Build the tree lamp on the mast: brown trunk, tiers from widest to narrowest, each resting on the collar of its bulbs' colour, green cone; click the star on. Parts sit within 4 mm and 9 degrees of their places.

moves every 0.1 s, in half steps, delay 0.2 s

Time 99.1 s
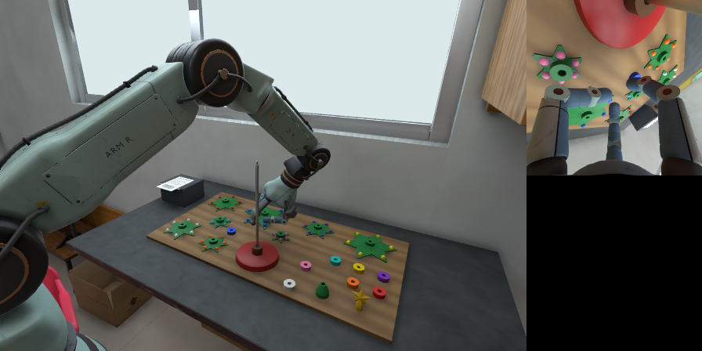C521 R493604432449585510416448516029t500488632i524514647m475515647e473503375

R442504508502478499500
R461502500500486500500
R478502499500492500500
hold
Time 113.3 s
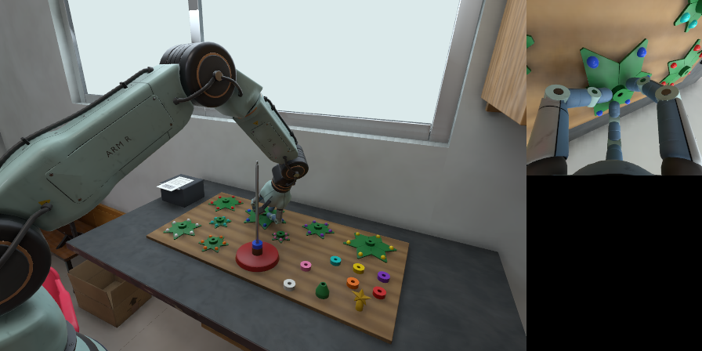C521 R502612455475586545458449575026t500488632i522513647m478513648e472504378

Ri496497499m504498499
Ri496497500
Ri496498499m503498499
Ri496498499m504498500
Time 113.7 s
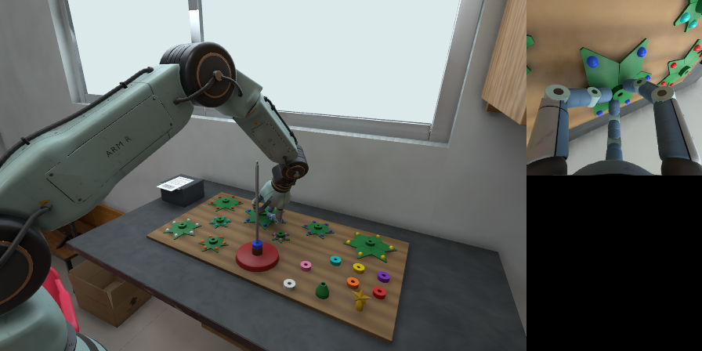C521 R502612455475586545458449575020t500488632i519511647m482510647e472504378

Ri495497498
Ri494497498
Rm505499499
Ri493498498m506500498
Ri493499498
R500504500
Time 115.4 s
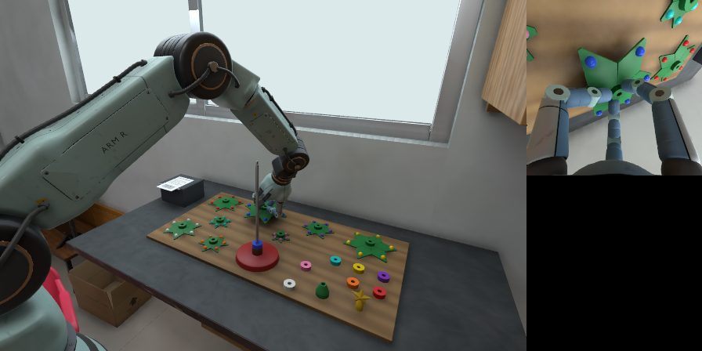C521 R502602455475586545458449575019t500488632i518510647m482510647e469497375

R499400483
R499400477
R499402472
R498404466
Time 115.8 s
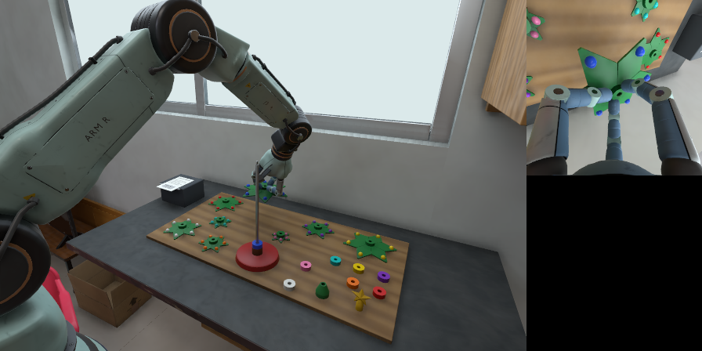C521 R502582452475586545458448575019t500488632i518510647m482510647e463486367

R498406460
R495410452
R495414443501500502500
R494424435
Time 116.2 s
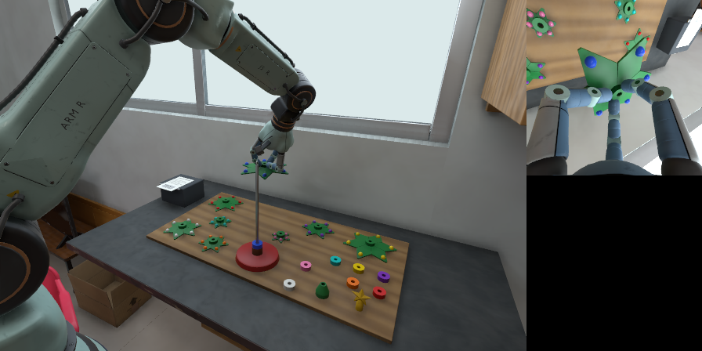C521 R501561444475586545458448575019t500488632i518510647m482510647e456476358

R494432426
R492444416500502500500
R491464410
R491480404501500502500
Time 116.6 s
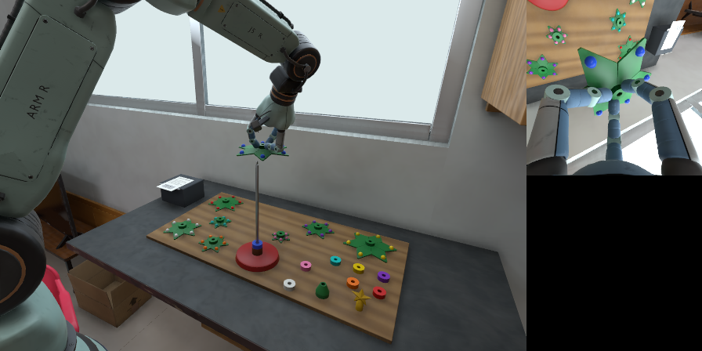C521 R500545429475585546459448575019t500488632i518510647m482510647e448468347

R493498409
R494510422
R495514443
R497512462
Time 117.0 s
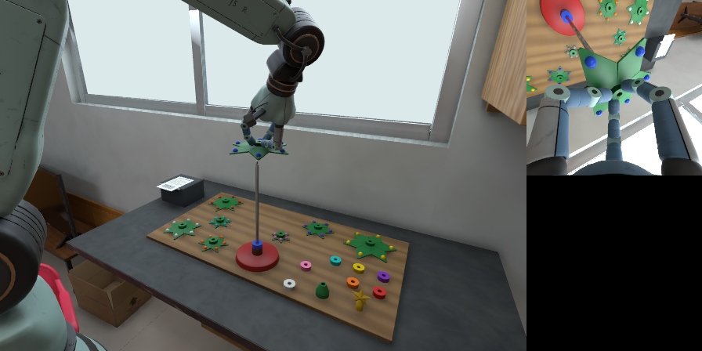C521 R498542409475585547460447574019t500488632i518510647m482510647e441463338

R498508481
hold
hold
R500500500
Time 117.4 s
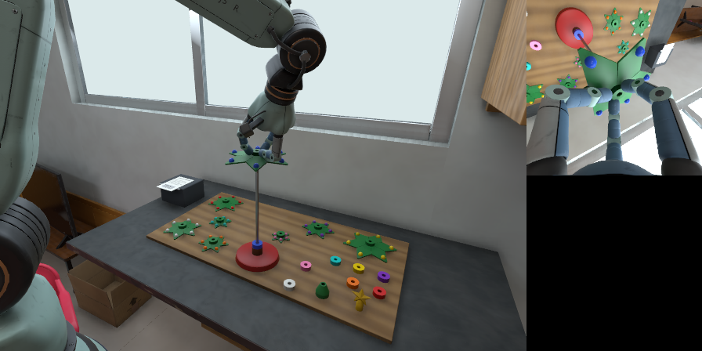C521 R497544402475585547460447575019t500488632i518510647m482510647e439462337

hold
R502504499
R502508499
R500512500
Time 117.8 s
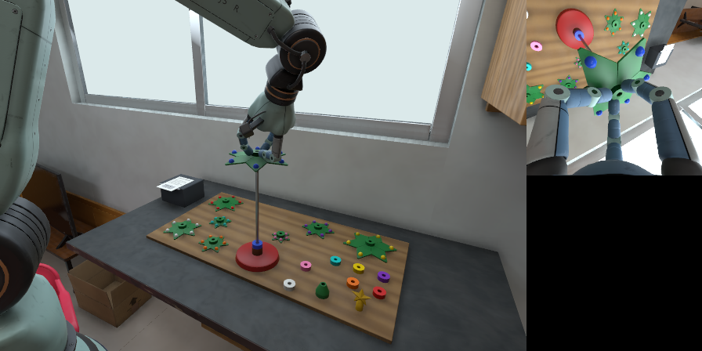C521 R497544402475585546459447575019t500488632i518510647m482510647e440462337

R500512500
R500510500
R499510498
R499512498
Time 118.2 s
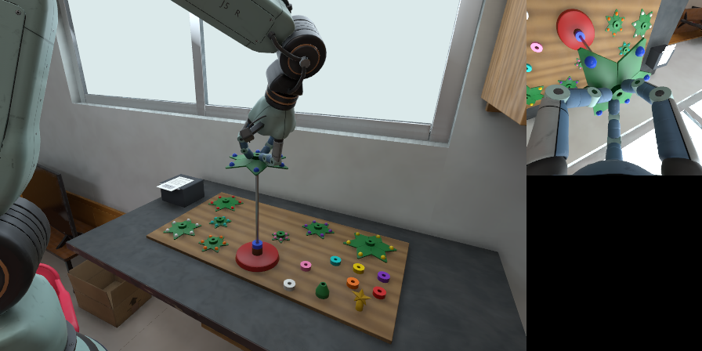C521 R498546402475585546460447575019t500488632i518510647m482510647e440463337

R500512500
R500510500
R500510500
hold
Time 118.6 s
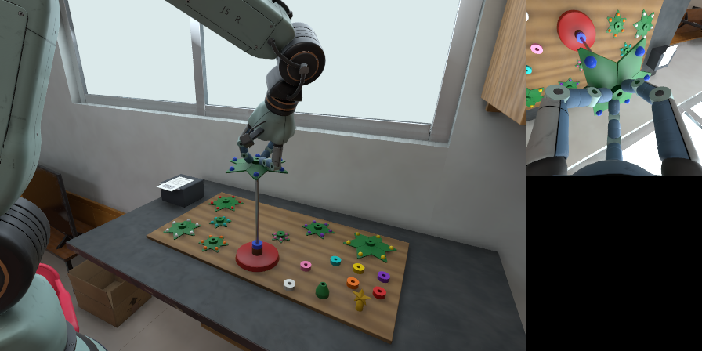C521 R498549402475585546460447575019t500488632i518510647m482510647e441463337

hold
R500500500
hold
R500504500
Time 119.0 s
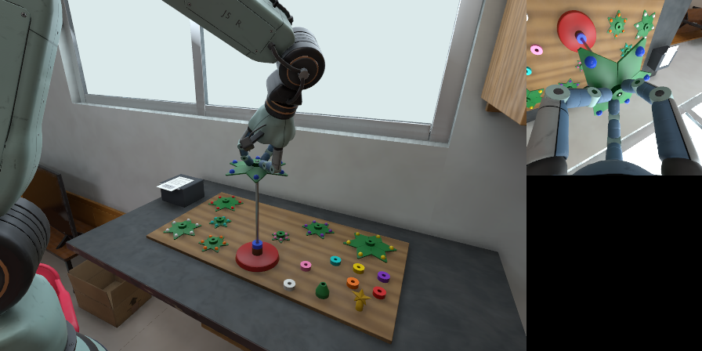C521 R497550402475585546460447575019t500488632i518510647m482510647e441463338

R500522500
R500546500
R500574500
R500594500
R500604500
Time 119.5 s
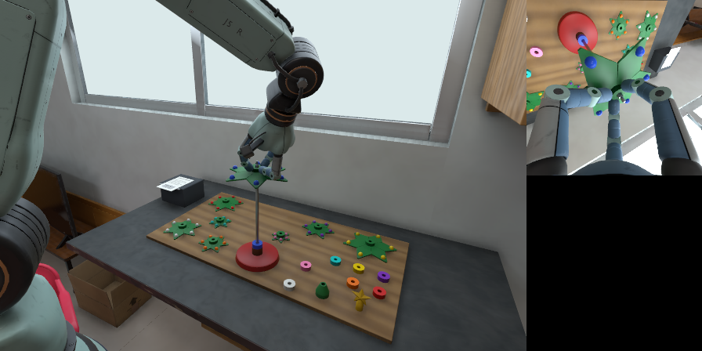C521 R497555402475585546460447575019t500488632i518510647m482510647e443464338

R500608500
R500608500
R497604499
R499592498
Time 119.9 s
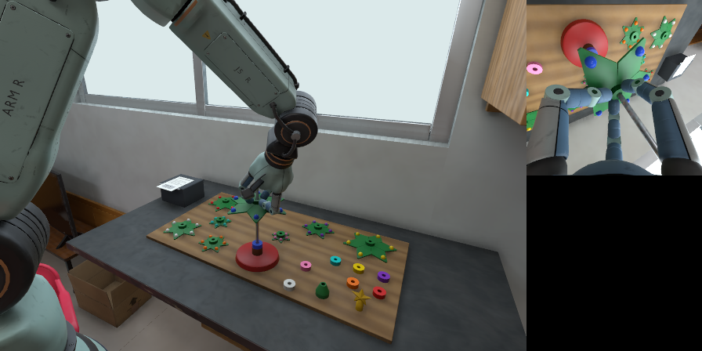C521 R498580402474585546460447575019t500488632i518509647m482510647e456471345

R500578500
R500554500
R500532500
R500514500
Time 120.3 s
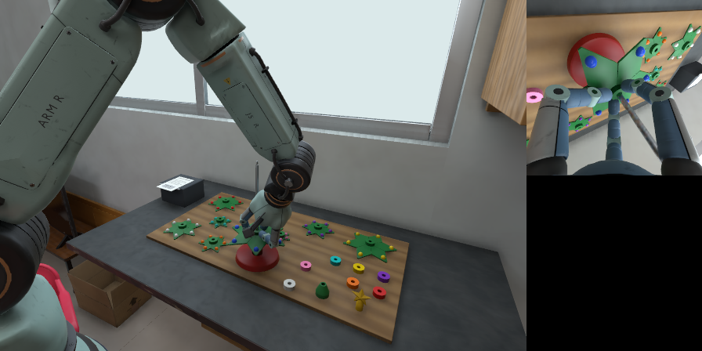C521 R498599402475585546460447575019t500488632i518509647m482510647e465478350

hold
hold
hold
Ri503501499m497501499
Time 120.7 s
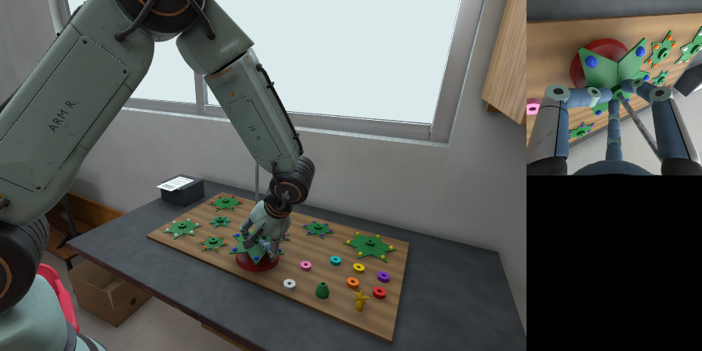C521 R498602402475585546460447575019t500488632i518509647m482510647e466479351

hold
Ri503502499m497502499
Ri503502500m497502500
Ri504503501m496503501
Ri504503501
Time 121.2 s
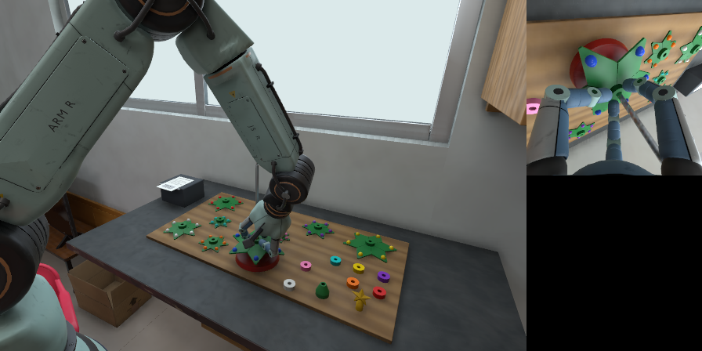C521 R498602402475585546460447575023t500488632i521511646m479511646e466479351

Rm497502500
hold
hold
R502498495
R506494489
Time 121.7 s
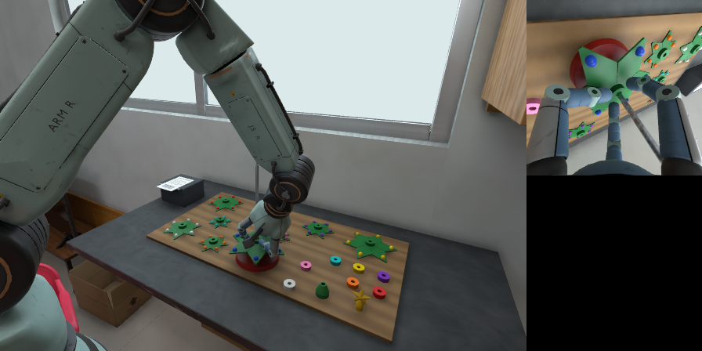C521 R498602402475585546460447575029t500488632i524514647m475514646e466479351

R515490485
R527490482
R558492477500498500500
R585498476500494500500
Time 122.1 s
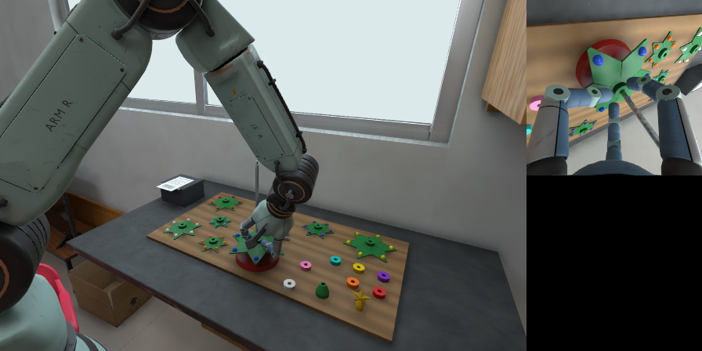C521 R501600399475585546459447575029t500488632i525514647m475514646e467478349

R603504481500492500500
R610510487500492500500
R609514490499494498500
R611516489499494498500
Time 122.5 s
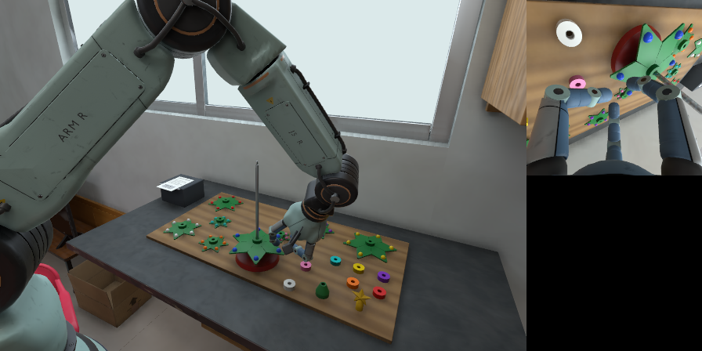C521 R522600394472585545456447573029t500488632i525514647m475514646e479487347

R610514487499496498500
R607514486499496498500
R598512486
R586508487
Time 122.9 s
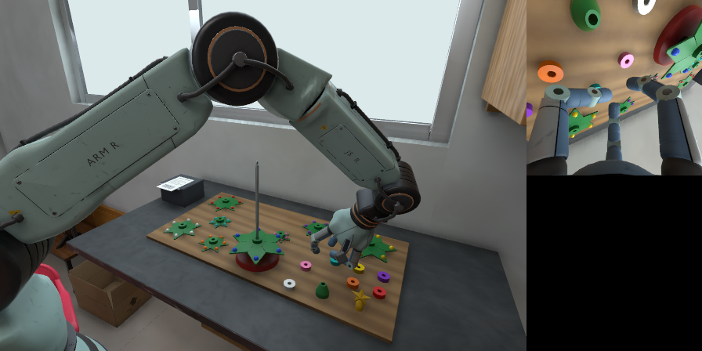C521 R545603391471586543452448571029t500488632i525514647m475514646e492504346

R564504492
R545504493
R524502496
hold
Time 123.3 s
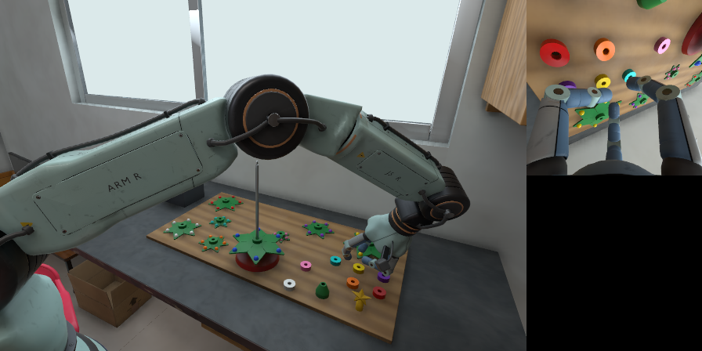C521 R560605389471586542452448571029t500488632i525514647m475514646e500517344

R501500502500500500500
hold
hold
R501512502
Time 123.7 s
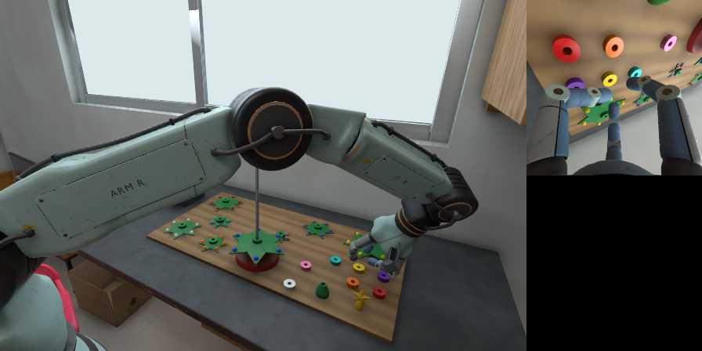C521 R561605389471586542452448571029t500488632i525514647m475514646e501519344

R502526504
R502534504
R501538502
R500532500
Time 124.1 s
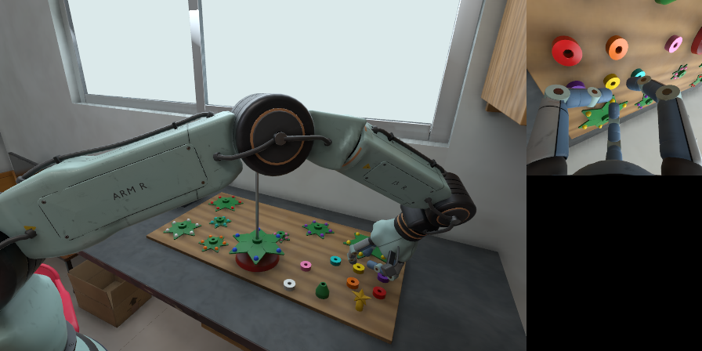C521 R561609389471586543452448571029t500488632i525514647m475514646e502522344

R500520500
R500510500
hold
hold
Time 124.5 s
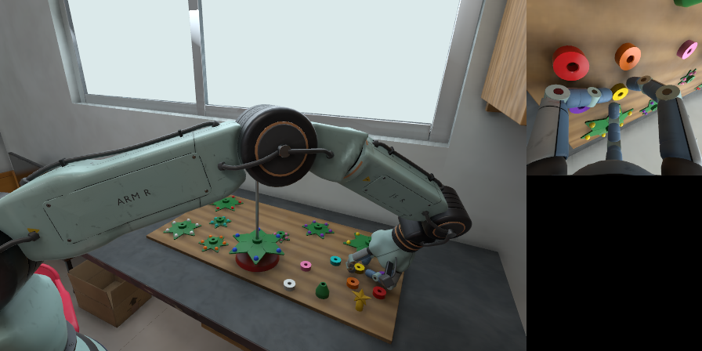C521 R561614390471586543452448571029t500488632i525514647m475514646e502525344

hold
Ri497498501m503499501
hold
Ri496498500
Ri495497499m504498500
Ri495497499m504497500
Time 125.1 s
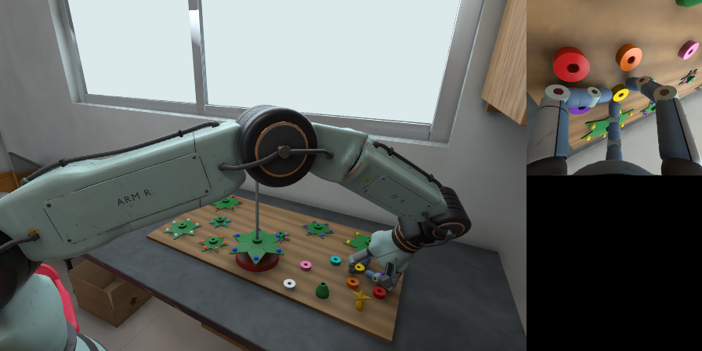C521 R561614390471586543452448571026t500488632i522512648m477513647e502525344

Rm505497499
Ri497499499m504498499
Ri495499499m506497498
Ri493499498m506498498
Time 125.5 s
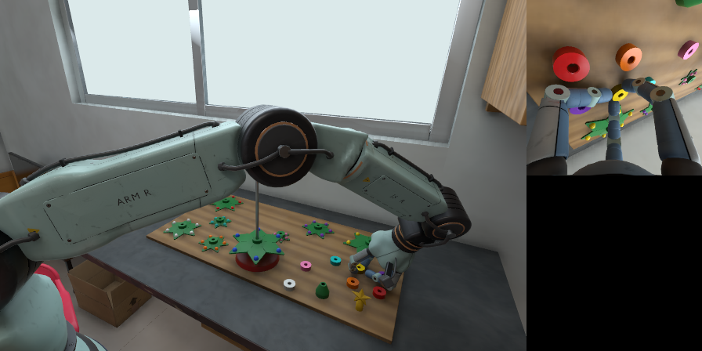C521 R561614390471586543452448571021t500488632i519510647m480511647e502525344

Rm507498498
Ri492499498m507499498
Ri491500497m508499498
Rm509500497
R500496500
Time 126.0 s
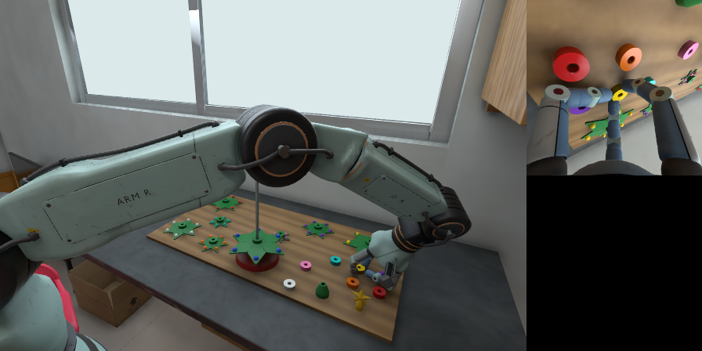C521 R561614390471586543452448571020t500488632i518510647m481510647e502525344

R500492500
R498480501
R496468500
R486448502500504500500
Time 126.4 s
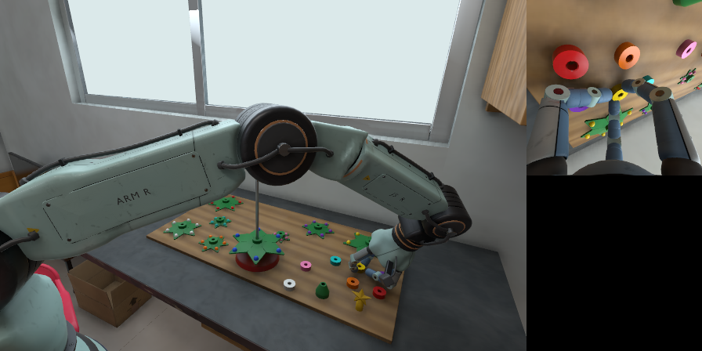C521 R561612390471586543452448571020t500488632i518510647m481511647e502523344

R476432504500506500500
R463420505500510500500
R452416505500512500500
R442414508500514500500
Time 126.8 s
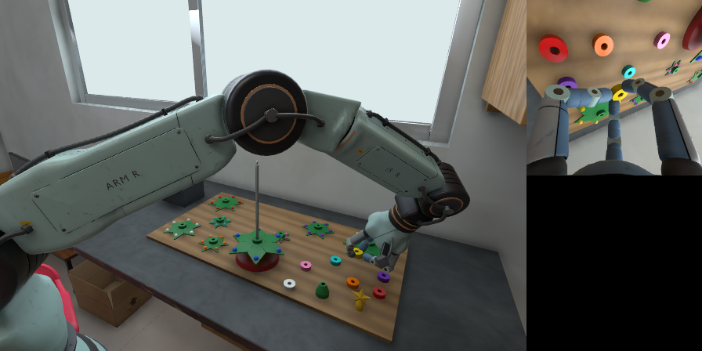C521 R556599390473586544455448573020t500488632i518510647m481511647e496509344

R437414510501516502500
R434418509501518502500
R434422509501518502500
R432424510501516502500
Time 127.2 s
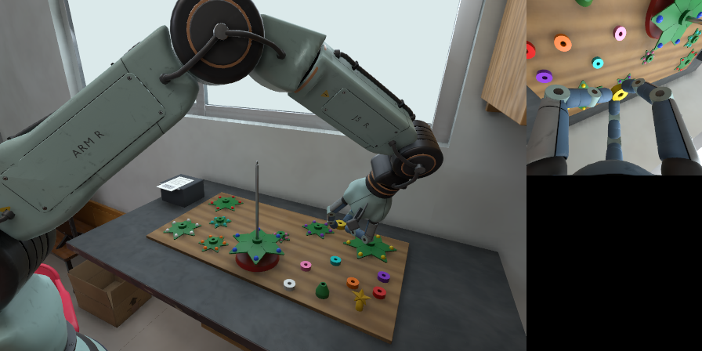C521 R543580392479585548465448578020t500488632i518510647m481511647e481488343

R430422511500518500500
R429426511498518501500
R426428510499518503500
R426430510501520502500
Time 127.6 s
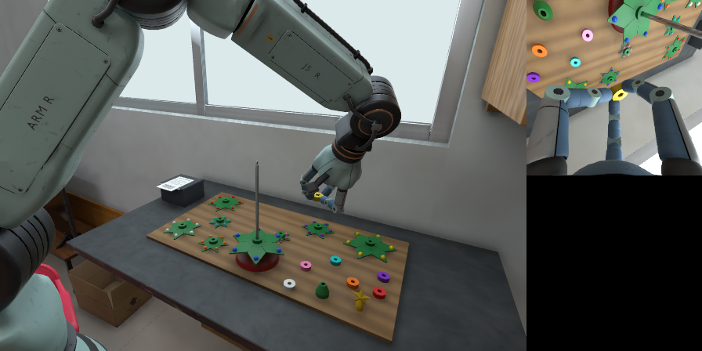C521 R528564395486585550476448582020t500488632i518510647m481511647e462472340

R423432514501520502500
R418436516501520502500
R418444516500522500500
R426462515500520500500
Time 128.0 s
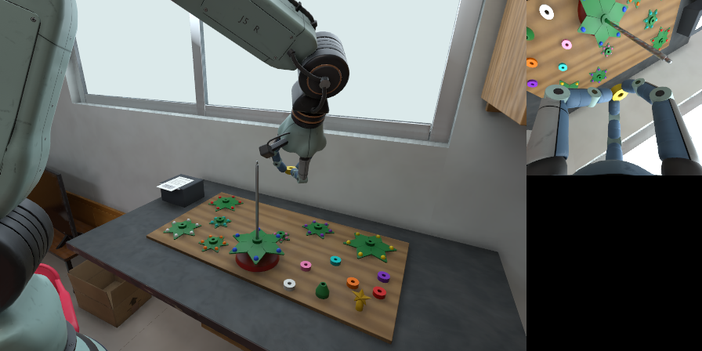C521 R511549398494585552489447584020t500488632i518510647m481511647e440462336

R435478515501516502500
R453492512501510502500
R471500508
R487502506500502500500
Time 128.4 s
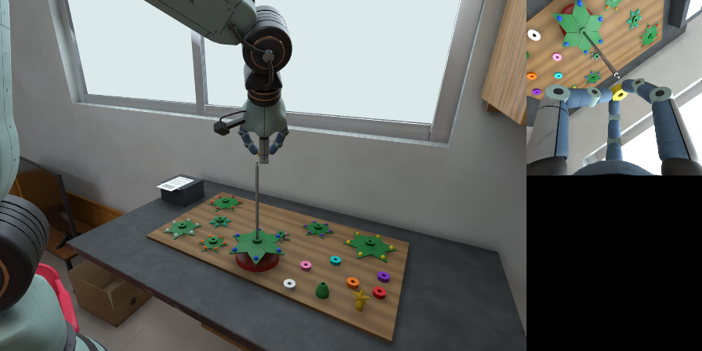C521 R497543401500585553500447585020t500488632i518510647m481511647e425459330

hold
hold
hold
R501502497
R501506497498500501500
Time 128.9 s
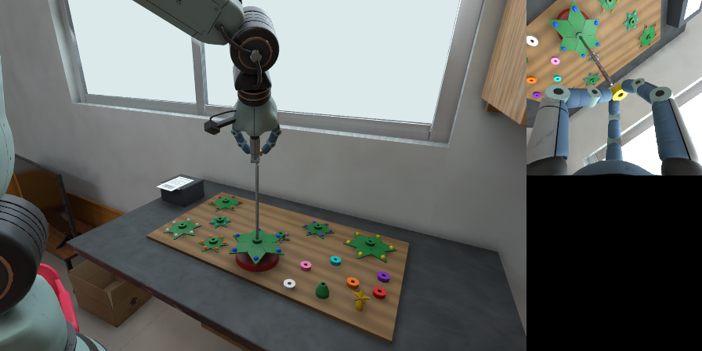C521 R496544401501585553501447585020t500488632i518510647m481511647e424459329

R501510497
R501510497
R501510497
R500510500
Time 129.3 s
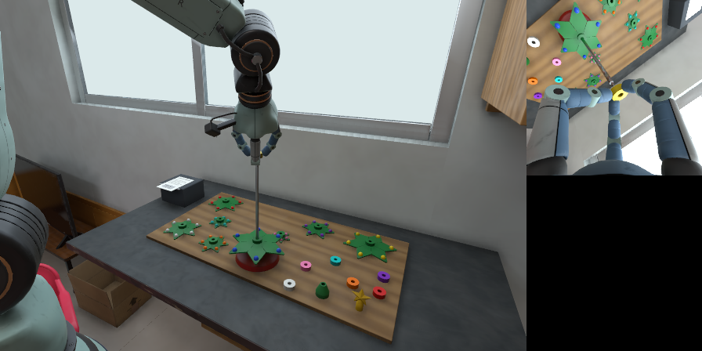C521 R496545401500585552501448585020t500488632i518510647m481511647e425459330

R500512500
R500512500
R500510500
R500510500
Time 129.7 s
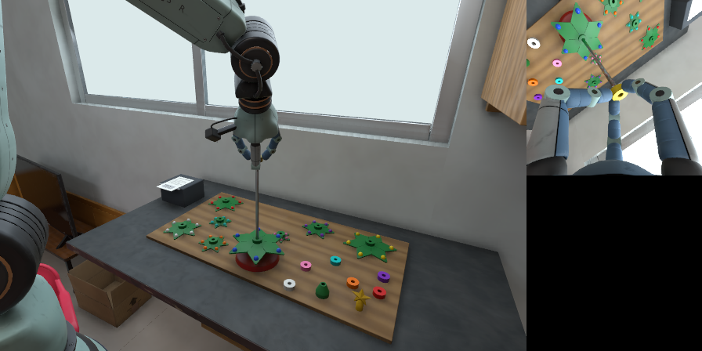C521 R496548401501585552501448585020t500488632i518510647m481511647e426459330

R500510500
R500510500
R500508500
hold
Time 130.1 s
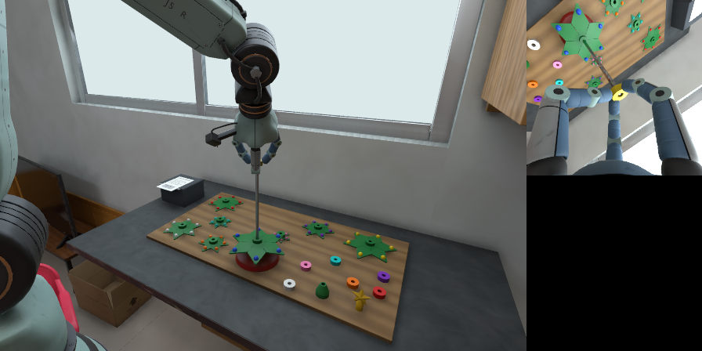C521 R496550401500585552501448585020t500488632i518510647m481511647e427459331

hold
R500522500
R500546500
R500572500
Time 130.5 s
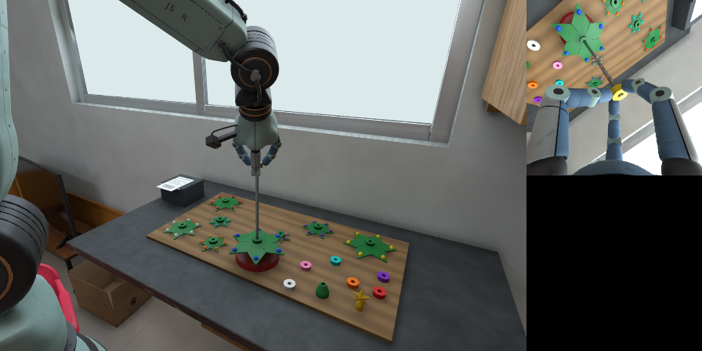C521 R496552401501585552501448585020t500488632i518510647m481511647e428459331

R498590501
R498600501
R500600500
R500600500
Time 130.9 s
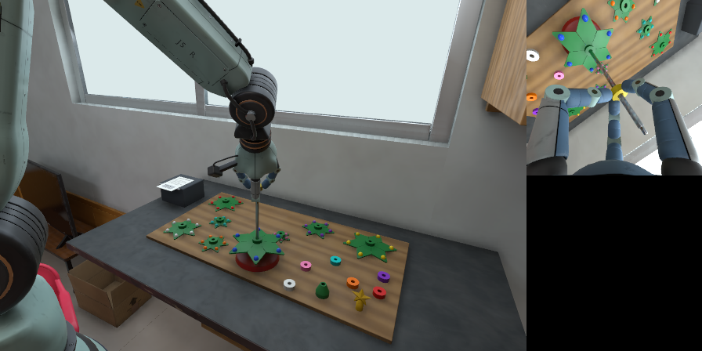C521 R496570401500585552501448585020t500488632i518510647m481511647e437462336

R499598498
R499586498
R500572500
R500550500m508499497
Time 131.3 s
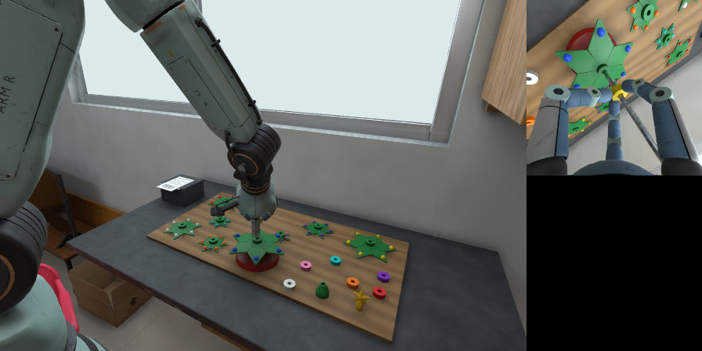C521 R496589401500585552501448585020t500488632i518510647m481511647e447466342

R499530498
R497514499
R500504500
hold
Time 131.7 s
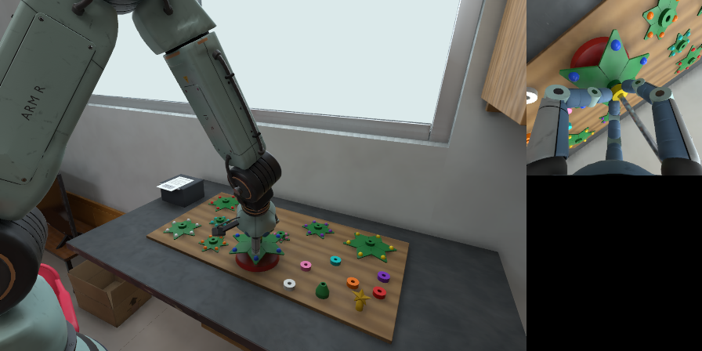C521 R496599401500585552501448585020t500488632i517511647m481511647e456471347

hold
Ri503502500m496502500
Ri503502499m497502499
Rm497502499
Ri503502499m496502500
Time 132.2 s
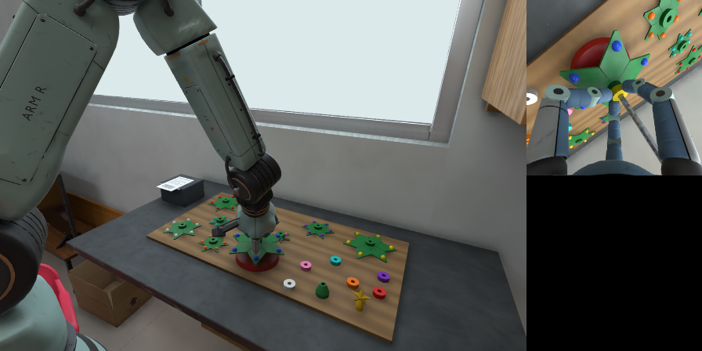C521 R496599401501585552501448585023t500488632i519512647m479512647e456471347

Ri505502500
Rm498501500
hold
hold
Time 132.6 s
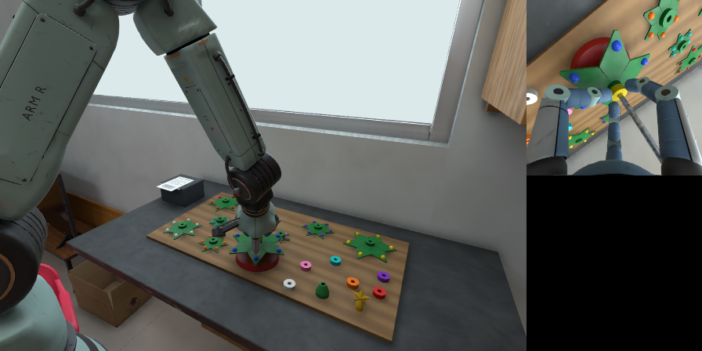C521 R496599401501585552501448585028t500488632i523514646m476514647e456471347

hold
R500496491
R504492483
R508488479
R514488477
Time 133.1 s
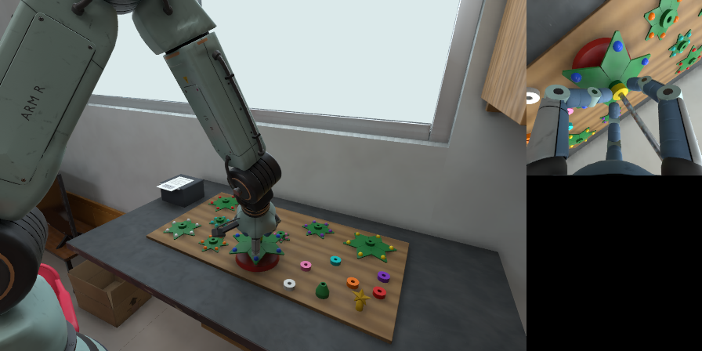C521 R496599399501585552501448585029t500488632i525514646m476514647e455471347

R527488477500502500500
R545488483500504500500
R573494497500506500500
R599500507500508500500
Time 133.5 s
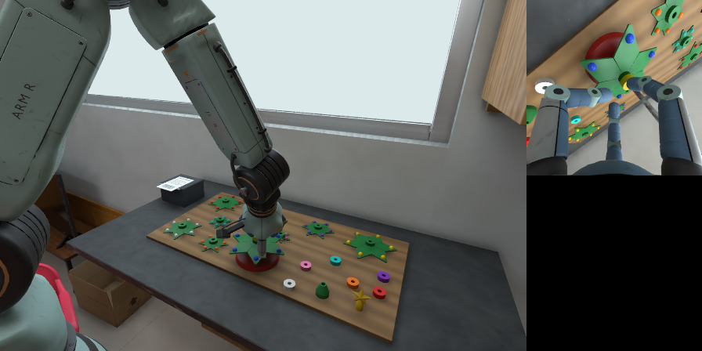C521 R502595394501585552502448585029t500488632i525514646m476514647e456470344

R608506518498508501500
R609508525499510498500
R605512531499510498500
R606514533500512500500
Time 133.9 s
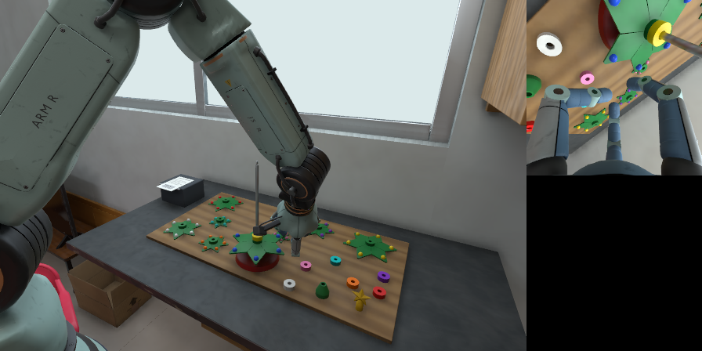C521 R524596397504586552507448585029t500488632i525514646m476514647e467478346

R606514533500512500500
R604514533499510498500
R603514536501510497500
R604514538501510497500
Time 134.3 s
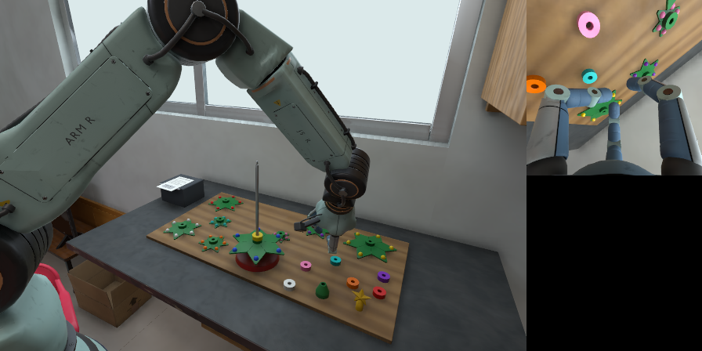C521 R547599404507586550514449585029t500488632i525514646m476514647e480490350

R594514536501510497500
R579512531501508497500
R561506526501506497500
R541502519502504499500
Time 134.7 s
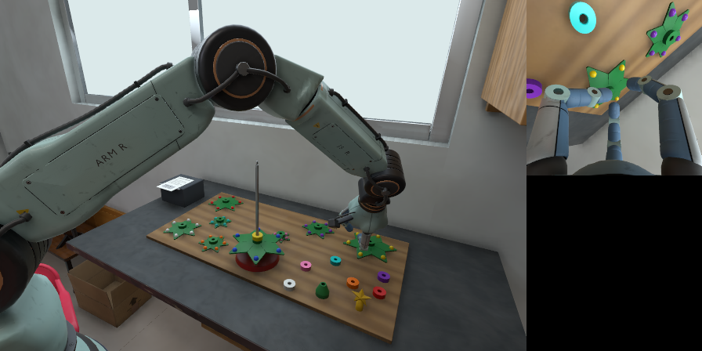C521 R568602411511586550519449584029t500488632i525514646m476514647e490505353

R520502511
hold
R500500500499502498500
hold
